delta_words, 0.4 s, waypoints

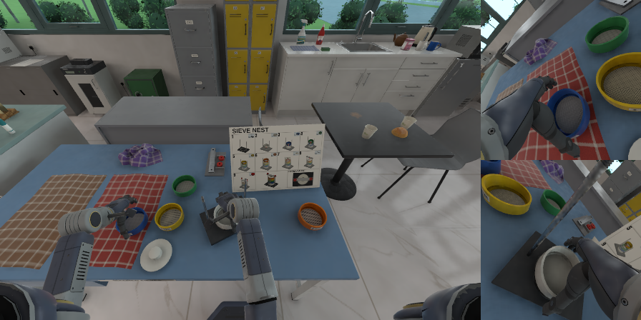R -55 657 343, -1 100 0, -47 0 88, 96, tips 15 -25 115, 21 119 116, 4 118 117, -13 119 114, -28 114 95. L -429 653 325, 0 100 0, 22 0 -98, 96, tips 16 27 114, 21 -121 115, 4 -121 116, -12 -122 112, -28 -115 94. Base. Head 0 45. Camera 1495, 0 71 71, 100 0 0

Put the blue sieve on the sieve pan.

R left 1 up 8t500499500i500499500m500500500r500501500l499502498 L right 0t500501500i500500500m500500500r500500500l499498498 E500500
